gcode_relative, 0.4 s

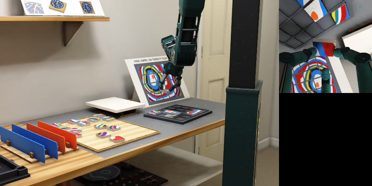R 313 -412 148, 43 -25 -86, 90 20 39, 46, tips 0 -30 153, 24 14 152, -32 19 152. Base. Camera -233 1374 479, 35 -92 -19, -93 -36 0

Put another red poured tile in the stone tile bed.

G91 G1 X-1.9 Y-68.5 Z18.2 A-0.5 B10.9 C26.7 S31.6
